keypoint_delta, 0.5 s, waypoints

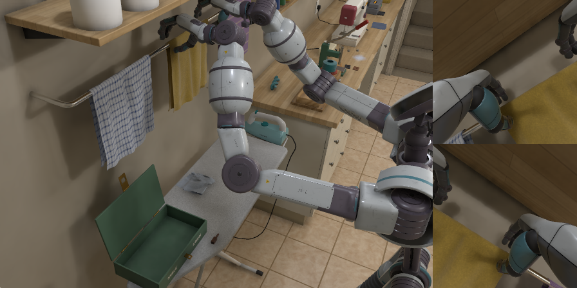R -38 579 1630, -63 70 33, -63 -71 32, 42, tips 22 27 154, 30 89 155, 6 89 154. L -146 583 1420, -63 71 32, 63 70 -33, 42, tips 21 -27 153, 30 -89 155, 6 -89 154. Base. Camera 2210, 1 59 81, 100 -2 0

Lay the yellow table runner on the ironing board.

R500500500489488507511513495t500510500i500491500m500491500 L500501501490489504510512493t500492500i500510500m500509500 B500500500
